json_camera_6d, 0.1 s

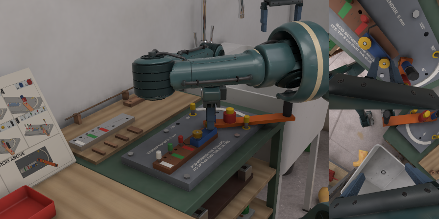R 390 -282 1306, 5 90 42, -97 15 -21, 110. L 134 38 1143, 5 90 43, 2 -43 90, 27. Base. Camera 581, -5 -90 -42
{"right": {"position": [0.390, -0.282, 1.306], "rotation": [0.258, 0.399, -0.880, -0.965, 0.150, -0.215], "gripper": 0.110}, "left": {"position": [0.134, 0.038, 1.143], "rotation": [-0.999, 0.034, 0.038, 0.020, -0.429, 0.903], "gripper": 0.027}, "base": [0.000, 0.000, 0.000]}

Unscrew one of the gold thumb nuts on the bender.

{"right": {"position": [0.390, -0.282, 1.306], "rotation": [0.258, 0.399, -0.880, -0.965, 0.150, -0.215], "gripper": 0.110}, "left": {"position": [0.135, 0.038, 1.142], "rotation": [-0.871, 0.245, -0.426, -0.490, -0.353, 0.797], "gripper": 0.000}, "base": [0.000, 0.000, 0.000]}
